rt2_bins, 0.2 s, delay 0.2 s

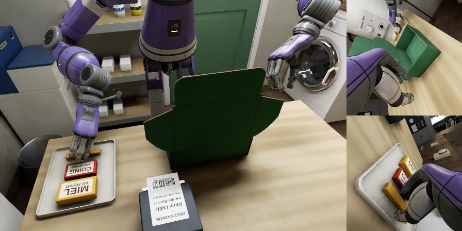R 422 -371 28, 11 -46 -88, 99 5 10, 38, tips 15 20 124, 21 73 125, 4 73 125, -12 74 122. L 444 237 178, 47 0 -88, 0 100 0, 30, tips 15 -24 124, 21 -69 125, 4 -69 125, -12 -70 122. Base. Camera 904 -179 519, -75 14 -64, 21 98 -2

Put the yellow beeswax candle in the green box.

0 128 128 127 128 128 128 157 128 129 128 128 127 128 128 127 128 128 127 128 128 128 128 128 128 128 176 128 128 128 128 128 128 128 128 128 128 128 128 128 128 128
